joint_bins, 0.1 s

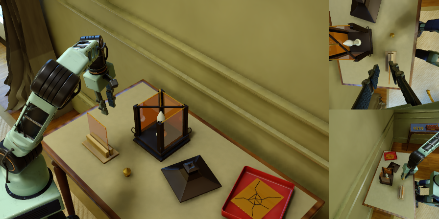R joints 60 33 100 124 -40 61 122, 377 141 286, 11 6 -99, -88 -47 -12, 32. Torso joints 375. Base. Camera 0 -966 1285, 36 65 -66, 87 -50 -2

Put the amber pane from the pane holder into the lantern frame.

106 123 112 126 133 124 145 59 128 128 128 128
